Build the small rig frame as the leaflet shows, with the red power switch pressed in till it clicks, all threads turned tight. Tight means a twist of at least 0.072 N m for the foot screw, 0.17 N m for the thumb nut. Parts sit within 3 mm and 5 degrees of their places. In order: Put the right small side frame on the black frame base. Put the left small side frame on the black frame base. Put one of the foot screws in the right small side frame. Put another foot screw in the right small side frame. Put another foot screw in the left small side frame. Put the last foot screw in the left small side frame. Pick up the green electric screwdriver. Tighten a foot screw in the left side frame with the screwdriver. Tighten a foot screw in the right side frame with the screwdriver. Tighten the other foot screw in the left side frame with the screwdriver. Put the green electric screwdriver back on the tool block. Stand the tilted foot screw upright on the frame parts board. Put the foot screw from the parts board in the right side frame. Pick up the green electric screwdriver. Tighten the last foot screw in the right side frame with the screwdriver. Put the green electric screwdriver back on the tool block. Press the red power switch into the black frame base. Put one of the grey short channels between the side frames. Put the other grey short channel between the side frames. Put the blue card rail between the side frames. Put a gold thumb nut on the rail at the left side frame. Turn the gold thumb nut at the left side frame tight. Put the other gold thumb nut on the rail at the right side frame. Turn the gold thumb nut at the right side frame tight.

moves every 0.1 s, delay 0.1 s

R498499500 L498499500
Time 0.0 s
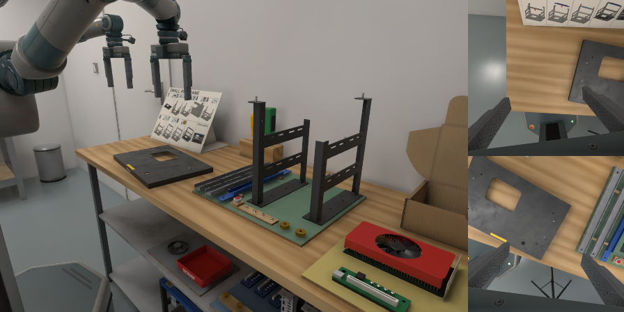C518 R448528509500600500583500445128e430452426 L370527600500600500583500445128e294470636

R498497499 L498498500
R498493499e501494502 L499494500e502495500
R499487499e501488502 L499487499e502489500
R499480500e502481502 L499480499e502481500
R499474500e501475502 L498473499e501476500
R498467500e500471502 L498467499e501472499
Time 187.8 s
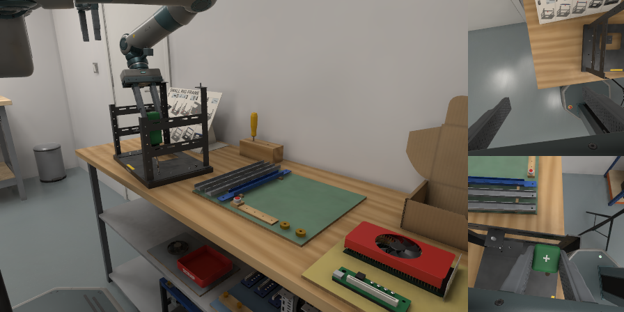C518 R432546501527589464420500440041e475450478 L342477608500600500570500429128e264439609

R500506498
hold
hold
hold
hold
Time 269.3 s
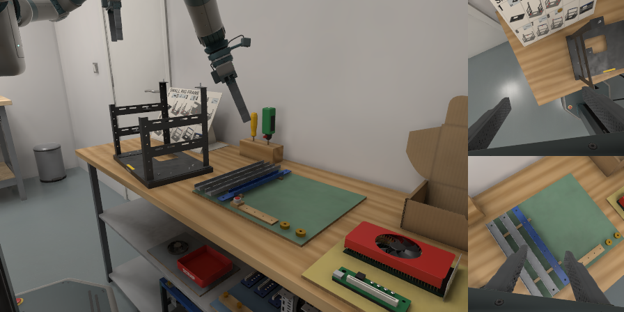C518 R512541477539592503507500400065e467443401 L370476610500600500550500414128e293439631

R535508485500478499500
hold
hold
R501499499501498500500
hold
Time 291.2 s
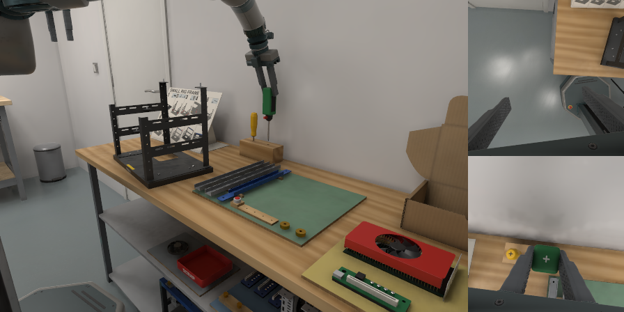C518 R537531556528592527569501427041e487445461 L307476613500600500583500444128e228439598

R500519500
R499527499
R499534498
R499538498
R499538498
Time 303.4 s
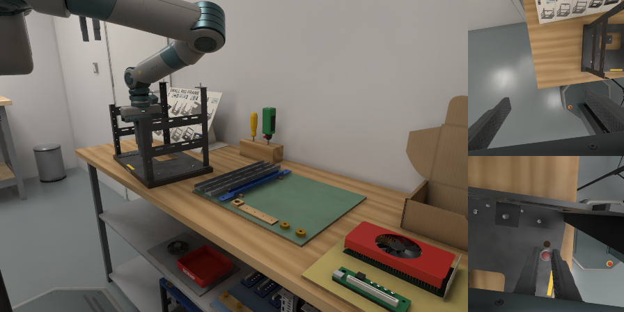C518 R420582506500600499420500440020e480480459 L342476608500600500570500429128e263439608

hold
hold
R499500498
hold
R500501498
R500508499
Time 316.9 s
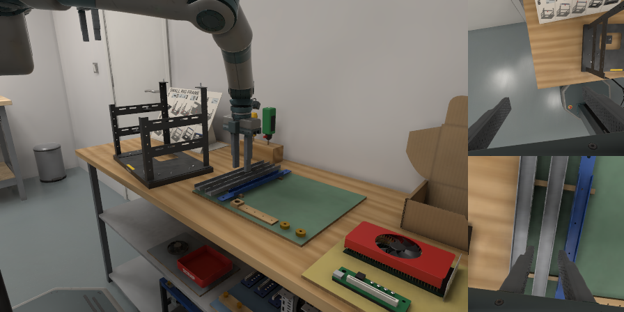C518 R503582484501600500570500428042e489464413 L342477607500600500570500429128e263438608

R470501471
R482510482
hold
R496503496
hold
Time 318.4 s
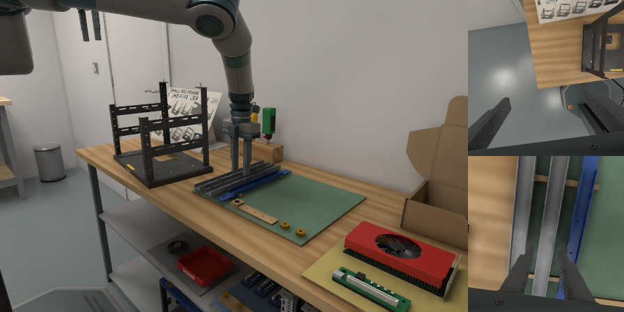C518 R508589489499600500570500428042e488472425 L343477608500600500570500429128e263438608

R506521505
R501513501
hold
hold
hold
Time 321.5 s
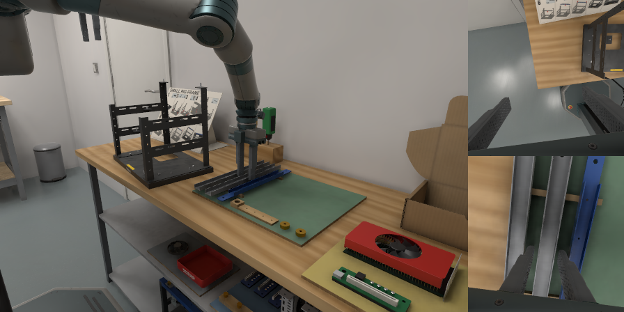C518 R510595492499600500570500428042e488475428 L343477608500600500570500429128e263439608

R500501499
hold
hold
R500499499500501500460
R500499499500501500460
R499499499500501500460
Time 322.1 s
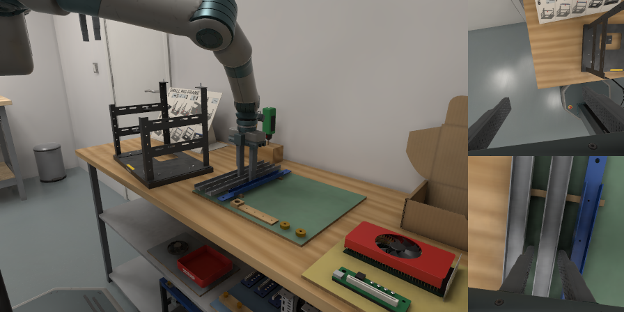C518 R511596492500600500570500428042e488476429 L342476607500600500570500429128e263439608

R499499499
hold
R499499499500500500490
R499499499500500500490
R499499499500500500490
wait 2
R500489499
R499478499
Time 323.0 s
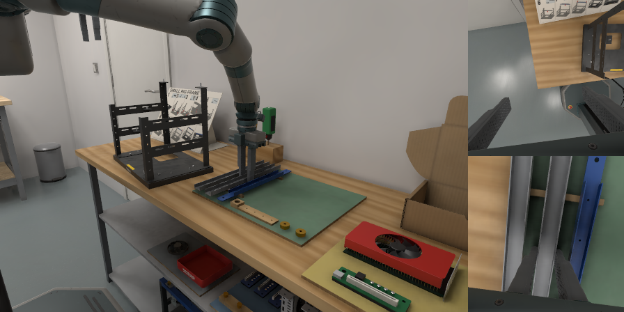C518 R511596492500600500569500428029e488475429 L343476607500600500570500429128e263439608

R495460500500503500500
R488447500500507500500
R480436501500514500500
R475431501500520500500
R472429501500524500500e503460483
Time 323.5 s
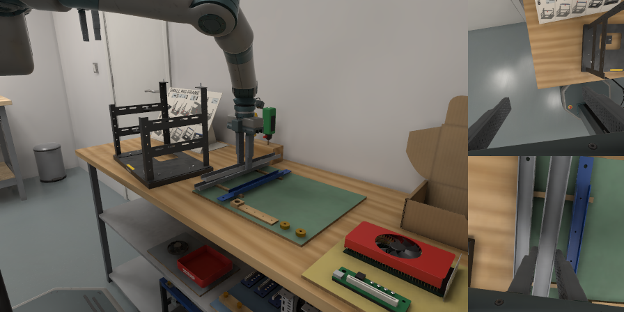C518 R507580492500600500562500422029e490464421 L343476607500600500570500429128e263439608

R470428501500526501500e501460483
R469428501500527501500
R468428502500528501500
R465431504500528501500
R461434507500528501500
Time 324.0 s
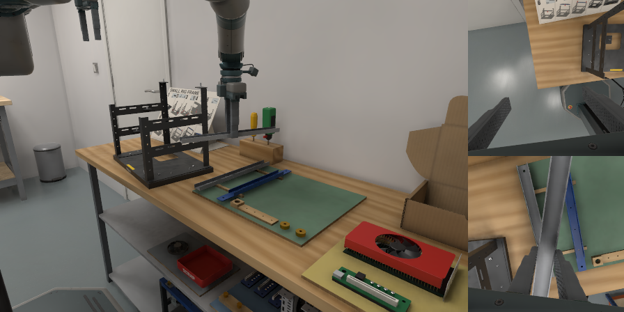C518 R497555493500600501535500406029e490452415 L343476607500600500570500429128e263439608

R456439512500528500500e498470506
R450445516499528500500e498470516
R443455522499527501500e498473528
R438466527500527501500e498477536
R435477532500527501500e497482548
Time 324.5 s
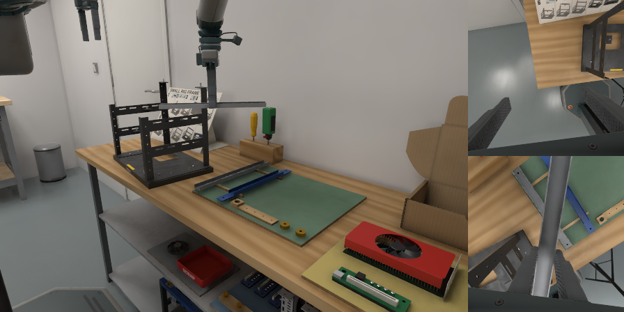C518 R478531499500600500494500400029e489438419 L343477607500600500570500429128e263439608

R434486534500527500500e496486554
R433493536500527501500e494490560
R433498536500528501500e491493564
R433500537501528501500e487494567
R434502538501528500500
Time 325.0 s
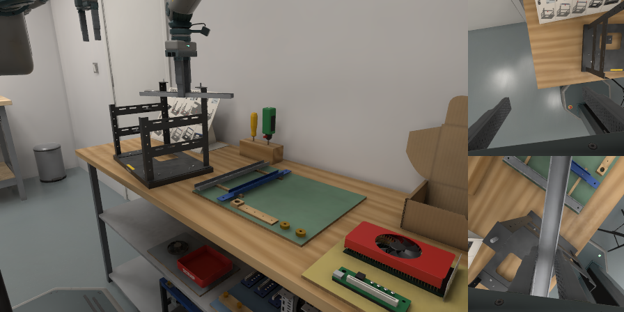C518 R453527513500600499458500409029e486433442 L342476608500600500570500429128e263438608

R435503539501527500500
R436505539501527500500
R438510541501526501500e473505570
R443516540501525501500
R456526532501518501500
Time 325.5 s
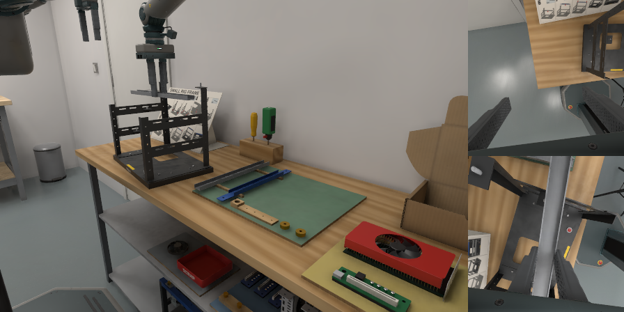C518 R430529527501600500430500428029e479433464 L342477608500600500570500429128e263438608

R470533522
R484528511
hold
R499506500
hold
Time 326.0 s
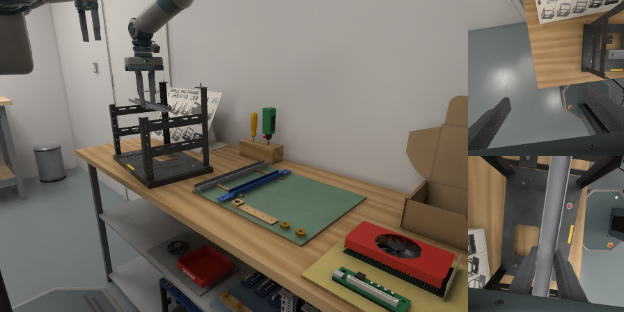C518 R418539537500600500420500440029e473440479 L342477608500600500570500429128e263438608

hold
hold
R499503498
R500509497
R500522497
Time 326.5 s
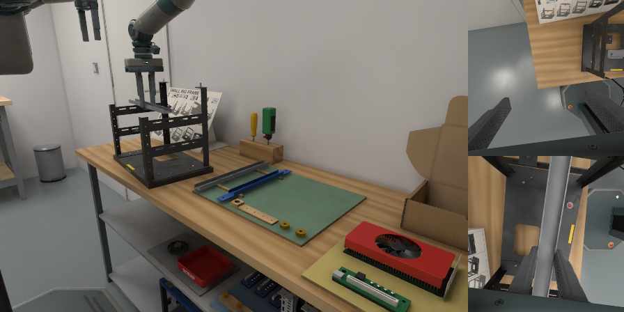C518 R418540537500600500420500440029e473440479 L342477608500600500570500429128e263438608

R500534498e498523507
R500547498e496531510
R500554498
R500553499
R500548498
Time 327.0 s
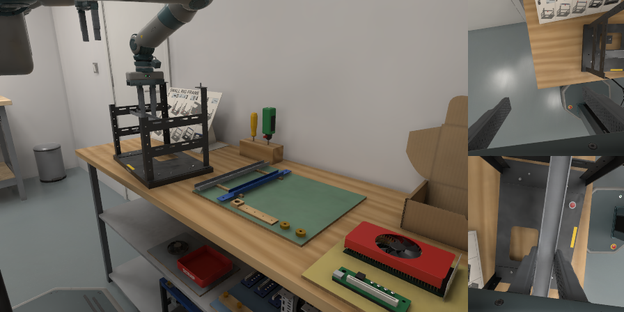C518 R418554537500600500420500440029e472449482 L342477608500600500570500429128e263438608

R500536498
R499525498
R500516499
R500512498
R499508499500500500500
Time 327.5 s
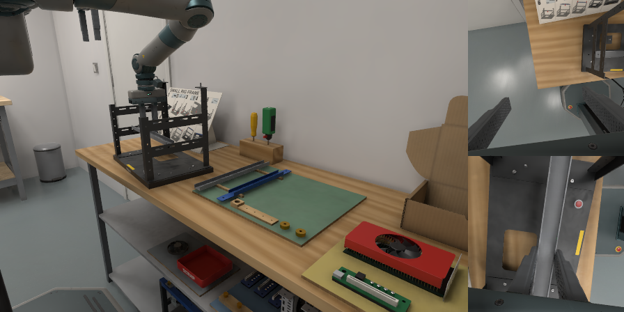C518 R418568536500600500420500440030e471460484 L342476608500600500570500429128e263438608

hold
hold
hold
R499501499500500500512
hold
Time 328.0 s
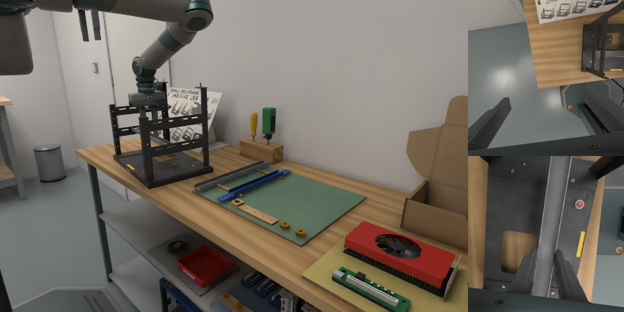C518 R418570536500600500420500440035e471461484 L342477607500600500570500429128e263438608

hold
hold
hold
hold
hold
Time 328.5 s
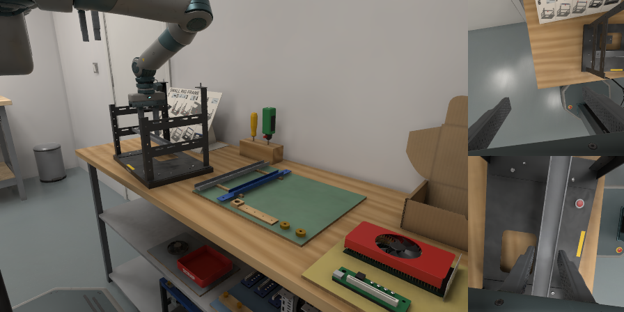C518 R418571537500600500420500440042e471462484 L342477608500600500570500429128e263438608

hold
R501499498
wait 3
R500499498
hold
hold
R500488498
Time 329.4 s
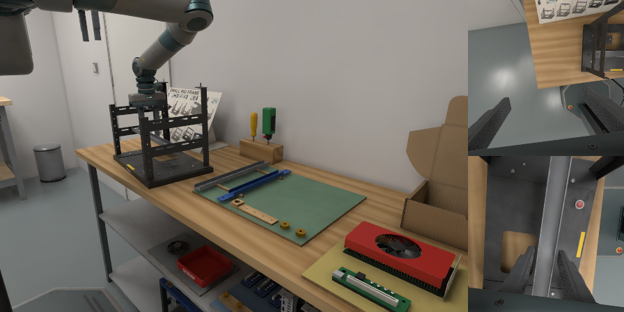C518 R418571536500600500420500440042e471462484 L342477608500600500570500429128e263438608

R501477497
R507463489500496500500e509471489
R515455478500490500500e515461477
R523450467500481500500e520457465
R529449459500474500500
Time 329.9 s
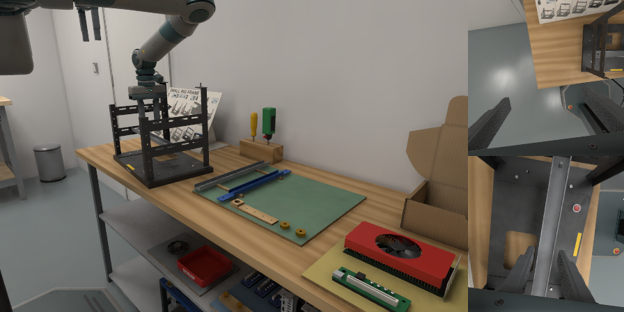C518 R420562534500600500422500437042e473455481 L342477608500600500570500429128e263438608

R533450454500469500500
R536452452500467500500
R539457450499466500500
R541462448499466500500e518471429
R545471447499466500500e515478426
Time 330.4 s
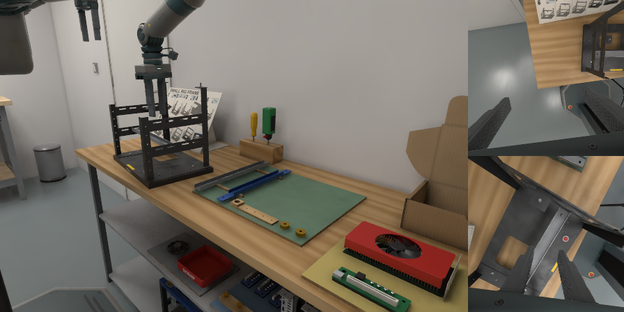C518 R434541516500600501456501410042e484437453 L342477608500600500570500429128e263438608

R548479446499466500500e512486424
R552492447499466500500e510497424
R554504450499466500500e507506429
R555519457499466500500e505518440
R554532464499466500500e505533447
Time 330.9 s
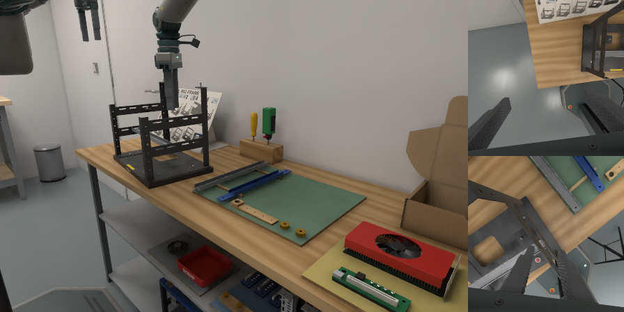C518 R454536496500600501501501400042e488435423 L342476607500600500570500429128e263439608

R552544473499466499500
R549552481500466499500
R546558487500465499500
R543560492500466499500e502541497
R540562494500468499500
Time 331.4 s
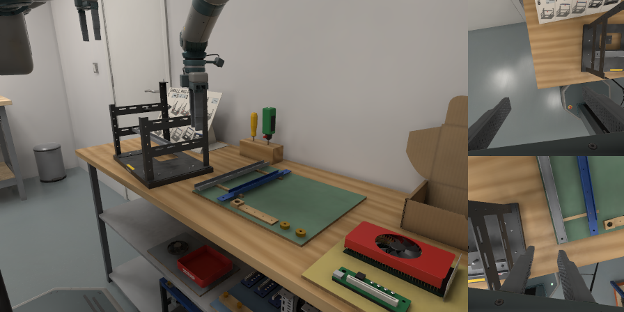C518 R473554488499600500545500411042e489449413 L343476607500600500570500429128e263438608

R537561495500473499500
R528559497501481499500
R519553498
R509538499501495499500
hold
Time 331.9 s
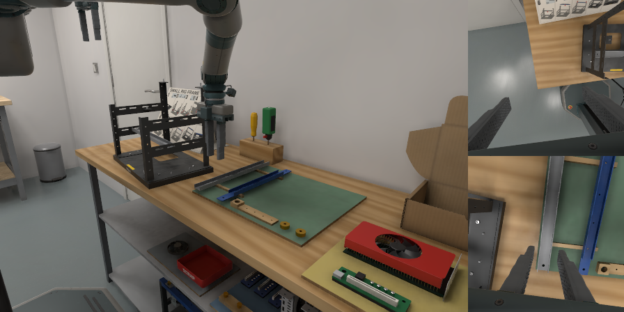C518 R486578486499600500569500427042e489463416 L343476607500600500570500429128e263439608

hold
hold
hold
R500500499
R501501500
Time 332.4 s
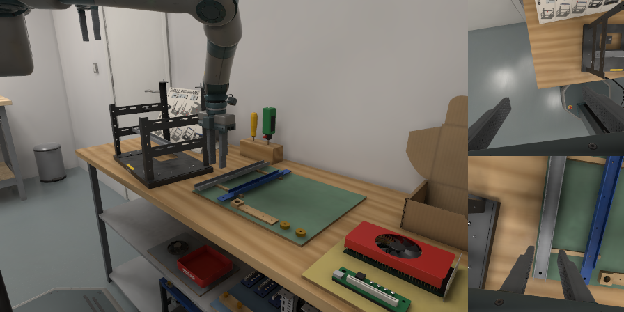C518 R486581486500600500570500428042e489464417 L342476607500600500570500429128e263439608

R507504507
R515509515
R524514525
R530519532
R534521535e496518544
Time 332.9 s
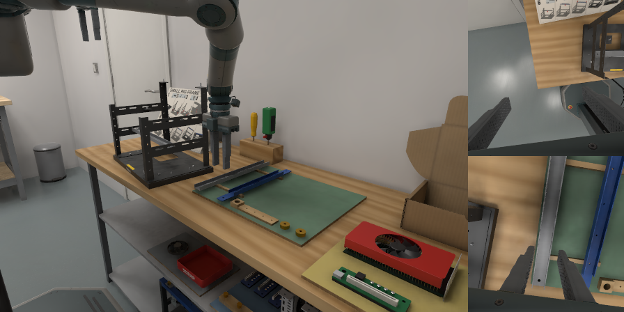C518 R490584490500600500570500428042e489466421 L342476607500600500570500429128e263439608

R533522534
R524525525
R513527514
R505521505
R501512501
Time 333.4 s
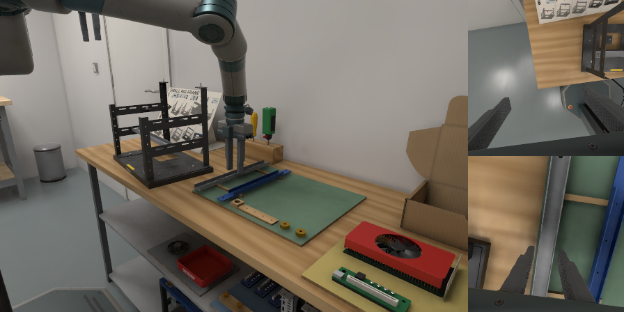C518 R501594502499600500570500428042e487475436 L342477608500600500570500429128e263438608

hold
hold
hold
hold
R500499499
R500499499500500500460
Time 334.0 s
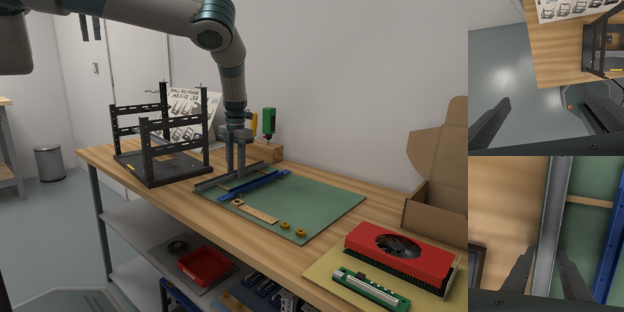C518 R501596502500600500570500428042e487476436 L342476607500600500570500429128e263438608

R500499499500500500460
R500499499500500500470
hold
hold
hold
hold
R499499499
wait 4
R499499500
hold
hold
R499489499
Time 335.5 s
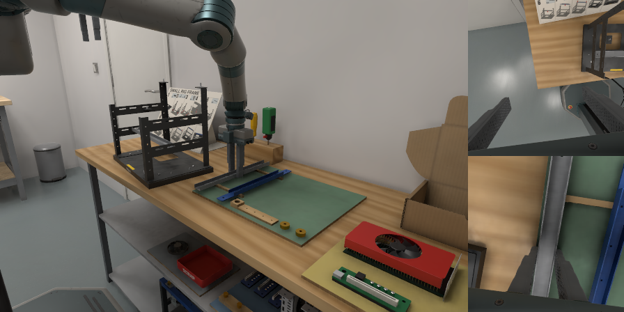C518 R501596502500600500570500428029e487476436 L342476607500600500570500429128e263438608

R498478499500501500500
R496461496500504500500
R492447492500507500500
R487437488500514500500e507461476
R483432485500520500500e506458473
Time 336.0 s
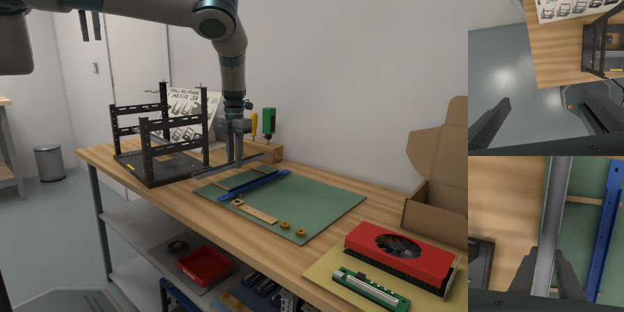C518 R500585501500600500566500425029e488470433 L343477608500600500570500429128e263438608

R481431483500525501500
R479430483500527501500
R479430482499528501500
R478429483499528501500
R476430485499528501500e497465476
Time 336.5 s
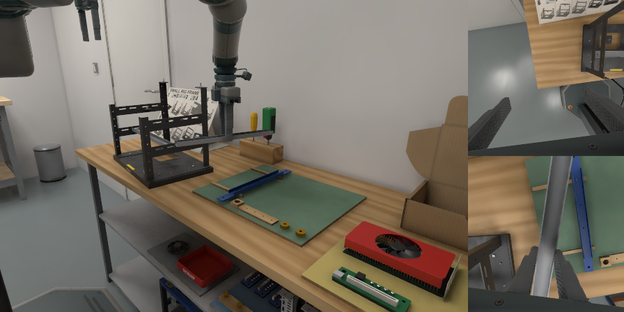C518 R492556495500600500534500406029e490451417 L343476607500600500570500429128e263439608

R472431489500528500500e496465480
R466435497500528500500
R459442506500528500500
R452454518499528501500
R447468530499527501500
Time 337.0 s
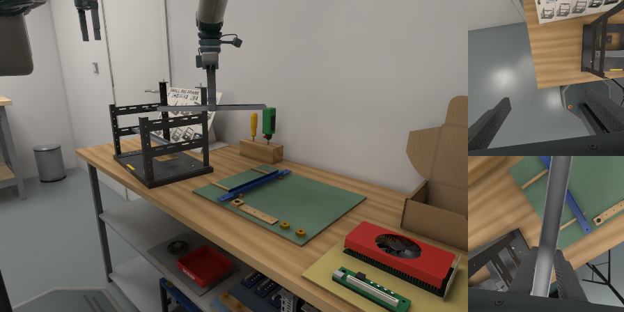C518 R479532494501600500497500400029e488439413 L342476607500600500570500429128e263439608

R444482539500527501500e499484554
R444493545500527500500e497487564
R445499548501528500500e494491569
R445502550501528500500e491496572
R447504551501528501500e488499571
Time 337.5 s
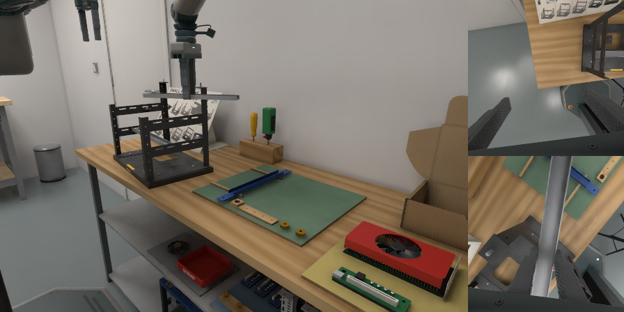C518 R458528512501600500460500408029e487434437 L342477608500600500570500429128e263438608

R448504552501527501500e484501572
R451505554501527501500e480502572
R452505555501527500500
R454507555501526500500
R456511552501524500500
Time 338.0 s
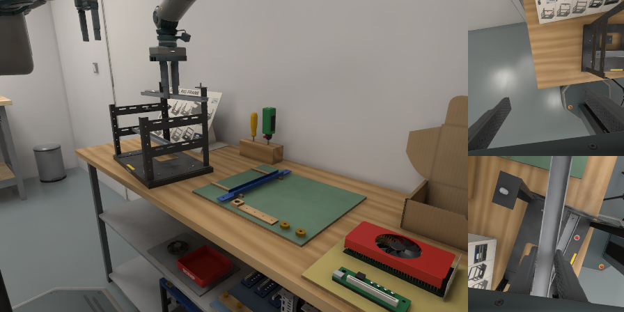C518 R441531531500600499432499426029e482434459 L342477608500600500570500429128e263438608

R465520541501517500500
R476528528
R487524515
hold
hold
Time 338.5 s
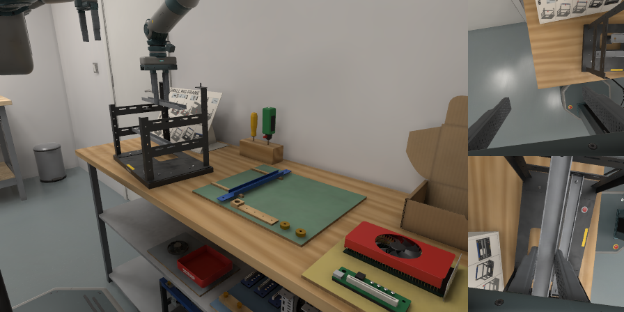C518 R430539545500600500420500440029e473441479 L342477608500600500570500429128e263438608

hold
hold
hold
R500503498
R500508497
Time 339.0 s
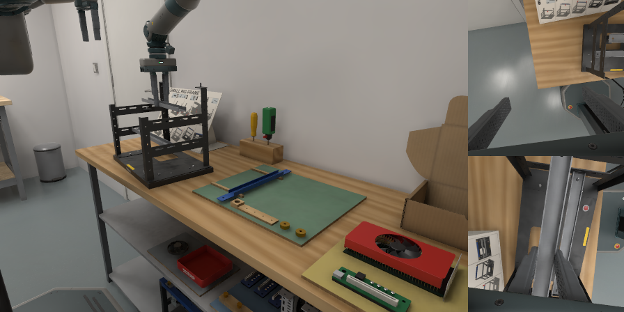C518 R429540545500600500420500440029e473441479 L342477608500600500570500429128e263438608

R501511497
R501512497e499507503
R500512498e499507503
R500512498e499507503
R499512498
